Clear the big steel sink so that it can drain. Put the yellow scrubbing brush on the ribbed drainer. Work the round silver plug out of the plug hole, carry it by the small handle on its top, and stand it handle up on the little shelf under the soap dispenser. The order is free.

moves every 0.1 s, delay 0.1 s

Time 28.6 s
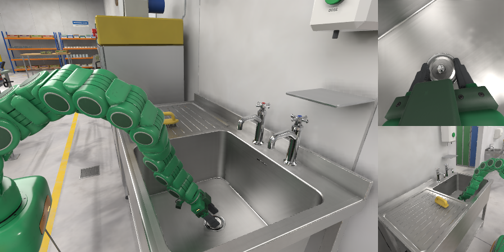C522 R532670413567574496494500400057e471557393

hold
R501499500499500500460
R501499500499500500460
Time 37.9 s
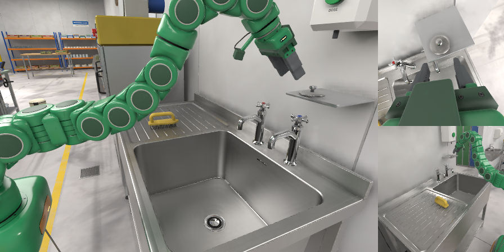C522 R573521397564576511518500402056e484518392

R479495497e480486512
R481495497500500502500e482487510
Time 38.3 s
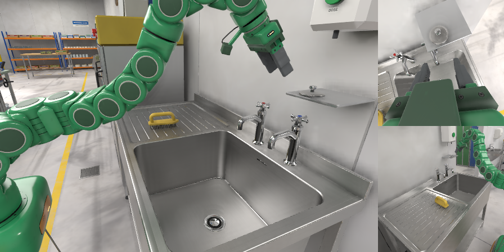C522 R563518395561578512518500402056e476512396

R499500500499500501500
hold
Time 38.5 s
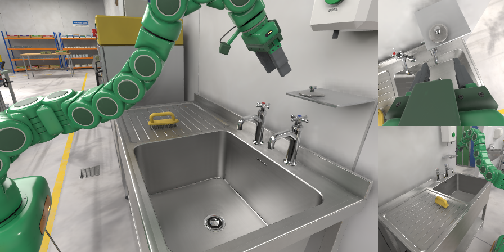C522 R563518395561579511518500402056e474512397

hold
hold
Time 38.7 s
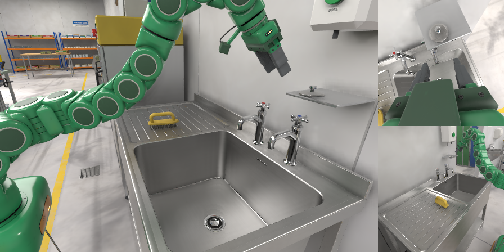C522 R563518395560579511518500402056e475511397

hold
hold
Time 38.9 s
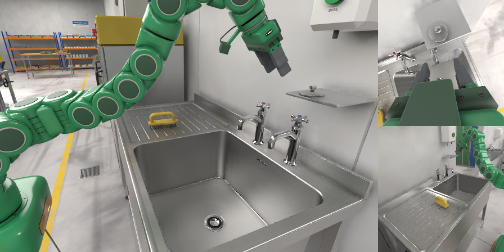C522 R563518395560579511518500402056e475511397

hold
hold
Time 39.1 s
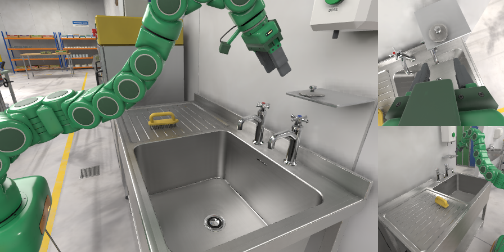C522 R563518395560579511518500402056e475511397

hold
hold
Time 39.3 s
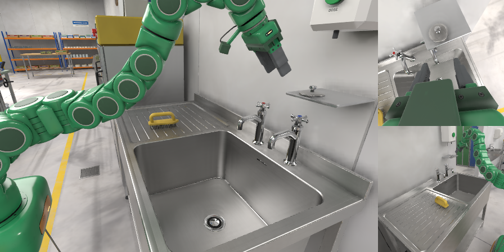C522 R563518395560579511518500402056e475511397

done
